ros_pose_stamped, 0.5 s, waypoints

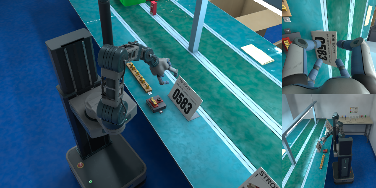R 132 427 979, 11 61 -79, 84 38 40, 66, tips 0 -43 157, 43 0 157, 0 43 157, -43 0 158. Base. Camera 893 -336 1935, -55 41 -72, 59 80 0
pose: {position: {x: 0.1317, y: 0.4268, z: 0.9794}, orientation: {x: -0.468, y: -0.822, z: -0.306, w: 0.110}}
gripper: {position: 0.0664}
thumb: {thumb_x: 0.0000, thumb_y: -0.0428, thumb_z: 0.1574}
index: {index_x: 0.0426, index_y: 0.0000, index_z: 0.1573}
middle: {middle_x: 0.0000, middle_y: 0.0426, middle_z: 0.1572}
ring: {ring_x: -0.0427, ring_y: 0.0000, ring_z: 0.1575}
base: {forward: 0.0000, left: 0.0000, turn_left: 0.000}

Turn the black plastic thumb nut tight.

finished: true
